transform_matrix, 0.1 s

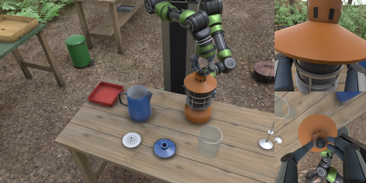R 504 243 307, -7 -10 -99, -50 -86 12, 35, tips 0 -26 145, 12 25 146, -12 25 146. L 498 240 184, 98 -20 -9, -20 -98 0, 126, tips 0 75 145, 12 -74 147, -12 -74 146. Base. Camera 1415 343 1002, -67 -33 -66, -35 93 -11
right matrix: 0.862 -0.503 -0.066 0.504 -0.508 -0.855 -0.102 0.243 -0.005 0.121 -0.993 0.307; gripper: 0.035; thumb: 0.000 -0.026 0.145; index: 0.012 0.025 0.146; middle: -0.012 0.025 0.146
left matrix: 0.085 -0.198 0.976 0.498 -0.012 -0.980 -0.198 0.240 0.996 0.005 -0.086 0.184; gripper: 0.126; thumb: 0.000 0.075 0.145; index: 0.012 -0.074 0.147; middle: -0.012 -0.074 0.146
base: 0.000 0.000 0.000

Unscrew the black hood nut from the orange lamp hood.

right matrix: 0.862 -0.503 -0.065 0.504 -0.508 -0.855 -0.103 0.243 -0.004 0.122 -0.993 0.306; gripper: 0.033; thumb: 0.000 -0.024 0.145; index: 0.012 0.023 0.146; middle: -0.012 0.023 0.146
